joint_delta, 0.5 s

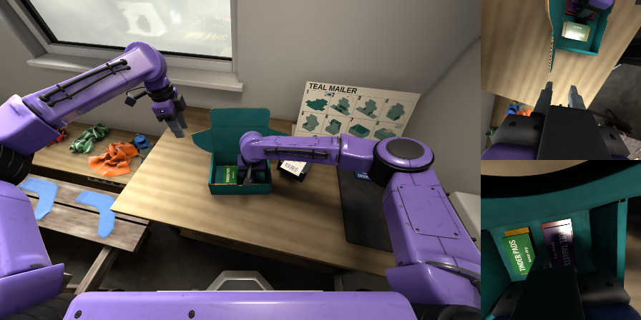R joints 91 23 73 93 -76 -83 97, 519 -39 35, 17 0 -99, 0 -100 0, 49. L joints 109 42 80 84 -35 -110 -13, 559 196 239, -1 -13 -99, -100 0 1, 33. Torso joints 723. Base. Head 0 52. Camera 125 0 632, 62 0 -79, 0 -100 0

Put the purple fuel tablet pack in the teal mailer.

R500500500499500500500515 B500500500
